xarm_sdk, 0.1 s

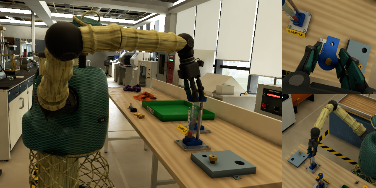R 712 -2 1055, 23 24 -94, 71 -71 -1, 45. Base. Camera 980 -999 1216, -47 87 -16, 87 48 5
arm.set_servo_cartesian([712.5, -2.0, 1055.2, -179.6, -19.8, 45.0])
arm.set_gripper_position(344)
base.move(0.0, 0.0, 0.0)

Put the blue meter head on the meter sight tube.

arm.set_servo_cartesian([711.8, -1.3, 1054.0, -179.6, -19.8, 45.0])
arm.set_gripper_position(270)
base.move(0.1, 0.0, 0.0)
